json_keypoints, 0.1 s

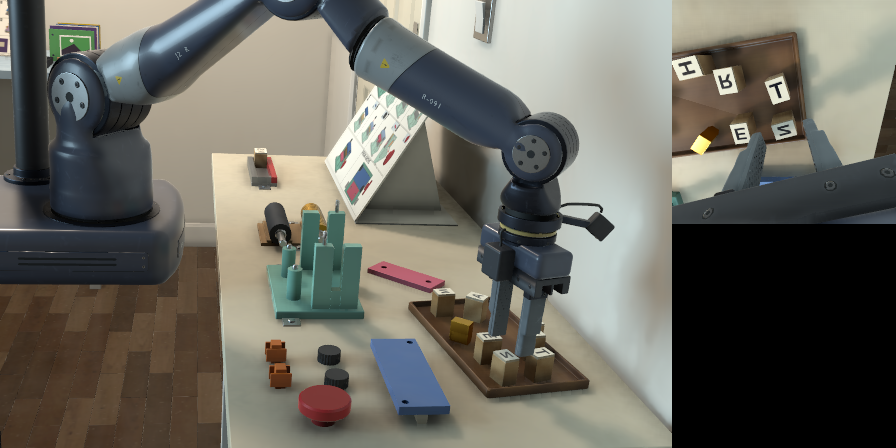R 553 -372 64, 0 1 -100, 27 -96 -1, 43. Base. Camera 178 -1232 490, 17 93 -32, 98 -16 7
{"arm": {"points": [553.7, -372.5, 184.5, 544.8, -341.3, 64.7, 561.7, -402.0, 64.3]}, "base": [0.0, 0.0, 0.000]}

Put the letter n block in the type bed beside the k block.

{"arm": {"points": [553.8, -373.9, 181.9, 545.2, -343.3, 61.9, 562.1, -404.0, 61.8]}}
